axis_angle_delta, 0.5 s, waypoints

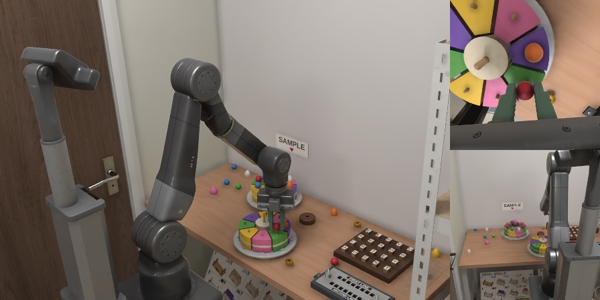R 444 -72 95, 0 0 -100, 58 -82 0, 23. Base. Camera -555 -1050 999, 58 70 -41, 75 -66 -7

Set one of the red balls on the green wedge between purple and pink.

position: -0.1 0.0 -1.9; rotation: -1.00 0.02 -0.02 0.5; gripper: 0.0
